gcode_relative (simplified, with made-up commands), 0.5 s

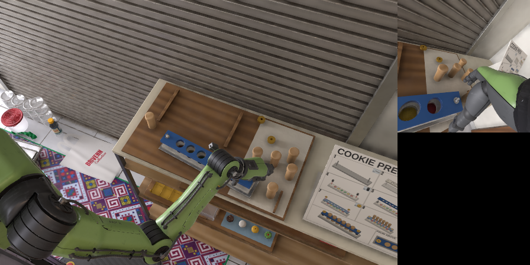R 594 -295 107, 0 -1 -100, 91 -41 0, 96, tips 15 -12 123, 23 105 124, 6 106 125, -10 40 66. Base. Camera 152 -568 1210, 34 40 -85, 71 -70 -4

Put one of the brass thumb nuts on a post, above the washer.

G91 G1 X0.1 Y0.6 Z15.2 A-0.1 B0.0 C-0.6 S47.8
M100 (thumb) 0.1 25.2 0.8
M100 (index) -0.1 -24.4 0.5
M100 (middle) 0.0 -22.1 0.0
